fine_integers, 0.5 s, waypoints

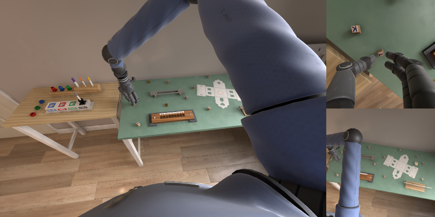R 730 137 853, -3 -4 -100, -73 -68 5, 24, tips 0 -24 176, 15 22 178, -15 22 178. Base. Camera 133 -12 1484, 62 -8 -78, -14 -99 0
72990,13691,85336,28355,-12270,-113,2376,0,-2392,17637,1517,2234,17824,-1517,2235,17825,0,0,0

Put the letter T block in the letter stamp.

73028,13688,83146,28438,-12187,-52,2411,0,-2402,17645,1517,2208,17812,-1517,2209,17812,-4,4,0
